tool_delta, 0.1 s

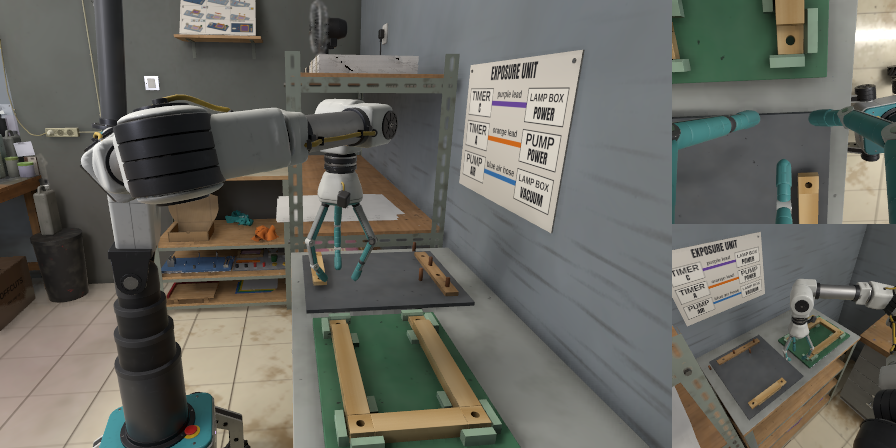R 9 343 761, 0 100 1, -90 0 44, 54, tips 0 -33 200, 29 17 200, -29 17 200. Base. Camera 1307, 0 30 95, 100 -1 0

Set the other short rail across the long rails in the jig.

R450549500500500477499t500500500i500500500m500501500 B500500500
